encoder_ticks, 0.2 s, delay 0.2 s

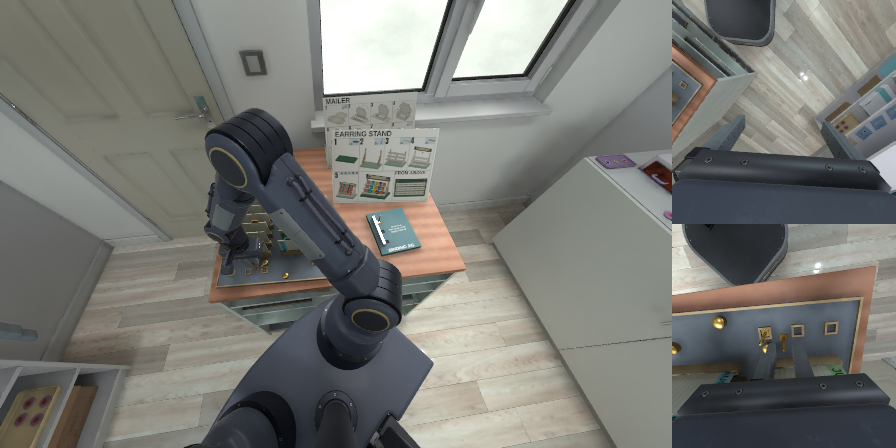R joints -29 51 -17 104 -12 33 68, 443 -81 63, 0 0 -100, 66 76 0, 22. L joints 3 19 -9 82 -17 75 -8, 471 359 300, 0 0 -100, 0 100 0, 110. Torso joints 574. Base. Head -46 56. Camera 23 -50 756, 39 -40 -83, -72 -69 0
1723,2624,1856,3234,1914,2422,2824,22,2087,2264,1949,2984,1850,2907,1960,110,574,0,0,2048,1525,2684

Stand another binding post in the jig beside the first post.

1730,2641,1856,3234,1914,2403,2823,0,2087,2263,1949,2984,1850,2907,1960,110,574,0,0,2048,1525,2684
